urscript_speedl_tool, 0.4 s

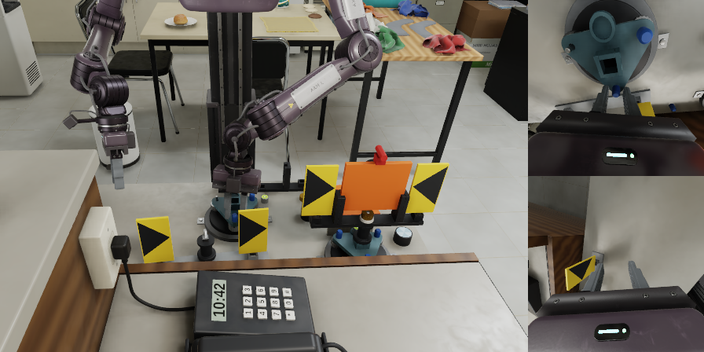R -326 593 794, 3 94 -34, -40 32 86, 44. L -54 696 803, -5 97 -25, 98 0 -19, 26. Base. Camera 764, 2 58 81, 100 -3 0

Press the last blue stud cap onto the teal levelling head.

speedl(in_tool([0.000, 0.000, 0.000, 0.00, 0.00, 0.00]), a=5) # right
rq_move(152) # right
speedl(in_tool([-0.031, -0.003, -0.117, 0.01, 0.00, 0.11]), a=5) # left
rq_move(186) # left
set_base([0.000, 0.000, 0.000])
